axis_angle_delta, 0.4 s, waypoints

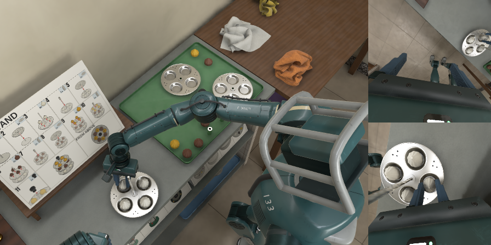R 592 -8 51, -2 25 -97, 99 12 1, 28. L 495 308 303, 0 0 -100, 0 -100 0, 110. Base. Camera 232 401 1292, 15 -49 -86, -96 -28 -1

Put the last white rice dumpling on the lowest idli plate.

right position: -0.1 0.0 -1.2; gripper: 2.7
